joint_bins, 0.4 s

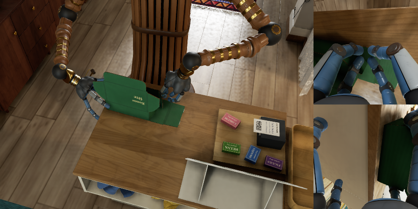R joints 89 37 -105 98 95 -68 -35, 553 -158 827, 10 87 -49, 74 26 61, 195, tips 0 -110 179, 113 -8 177, -4 111 178, -110 0 179. L joints 65 64 -105 121 73 -76 6, 516 156 900, -5 -34 -94, -62 75 -24, 18, tips 0 20 179, 20 0 179, 1 -17 178, -20 0 179. Torso joints 402. Base. Camera 1537 283 2119, -61 -11 -78, -19 98 1

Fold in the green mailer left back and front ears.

128 128 128 128 128 128 127 243 128 128 128 128 128 128 128 128 128 128 128 128 105 126 138 111 129 128 131 28 128 128 128 128 128 128 127 126 129 128 128 128 129 128 128 128
